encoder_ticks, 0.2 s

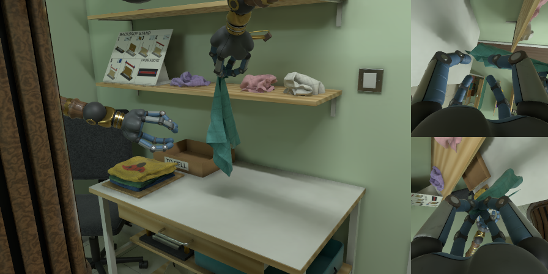R joints 56 92 -96 133 63 -48 -97, 622 -52 500, 44 51 -74, -88 6 -47, 5, tips 0 -13 174, 10 -3 172, -1 11 172, -10 1 172. L joints 91 64 -136 124 -4 -5 -89, 544 145 270, 63 -70 -34, 69 29 66, 60, tips 0 39 179, 40 0 179, 0 -40 179, -40 0 179. Torso joints 522. Base. Camera -357 -725 617, 76 59 -28, 61 -79 -4
2685,3098,960,3564,2763,1498,950,5,0,-13,174,10,-3,172,-1,11,172,-10,1,172,3082,2772,506,3459,2002,1989,1035,60,0,39,179,40,0,179,0,-40,179,-40,0,179,522,0,0,2048

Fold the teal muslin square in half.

2676,3095,965,3564,2756,1473,994,0,0,0,165,-9,0,159,0,-9,158,9,0,159,3087,2767,504,3461,2000,1982,1034,60,0,40,179,40,0,179,0,-40,179,-40,0,179,522,0,0,2048
